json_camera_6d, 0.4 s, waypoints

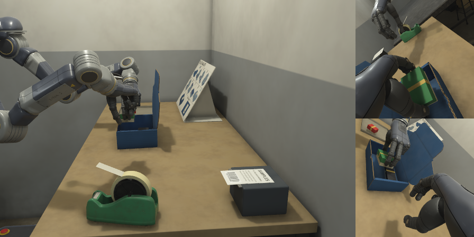R -171 -9 983, 12 87 48, 43 -48 76, 40, tips 15 19 125, 24 74 125, 6 74 126, -10 40 66, -21 39 59. L -199 -9 1210, 3 100 3, -13 -3 99, 71, tips 15 -2 125, 24 -88 125, 6 -88 125, -10 -43 55, -22 -42 51. Base. Camera 422, -1 -96 -27
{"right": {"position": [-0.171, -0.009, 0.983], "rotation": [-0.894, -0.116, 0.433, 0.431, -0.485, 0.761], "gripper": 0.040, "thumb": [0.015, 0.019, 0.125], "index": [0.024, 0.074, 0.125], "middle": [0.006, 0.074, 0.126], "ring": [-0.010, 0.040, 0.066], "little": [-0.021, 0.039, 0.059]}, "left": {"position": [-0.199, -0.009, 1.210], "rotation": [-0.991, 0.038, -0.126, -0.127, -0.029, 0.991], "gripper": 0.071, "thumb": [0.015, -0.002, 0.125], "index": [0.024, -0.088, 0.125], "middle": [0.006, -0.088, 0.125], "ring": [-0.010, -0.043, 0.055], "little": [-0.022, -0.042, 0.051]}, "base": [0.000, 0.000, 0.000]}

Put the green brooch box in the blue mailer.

{"right": {"position": [-0.171, -0.009, 0.983], "rotation": [-0.894, -0.115, 0.433, 0.431, -0.484, 0.761], "gripper": 0.040, "thumb": [0.015, 0.020, 0.125], "index": [0.024, 0.074, 0.125], "middle": [0.006, 0.074, 0.126], "ring": [-0.010, 0.040, 0.066], "little": [-0.021, 0.039, 0.059]}, "left": {"position": [-0.196, 0.047, 1.214], "rotation": [-0.991, 0.043, -0.127, -0.128, -0.025, 0.991], "gripper": 0.056, "thumb": [0.016, -0.014, 0.125], "index": [0.023, -0.081, 0.125], "middle": [0.006, -0.084, 0.124], "ring": [-0.010, -0.044, 0.055], "little": [-0.021, -0.041, 0.051]}, "base": [0.000, 0.000, 0.000]}
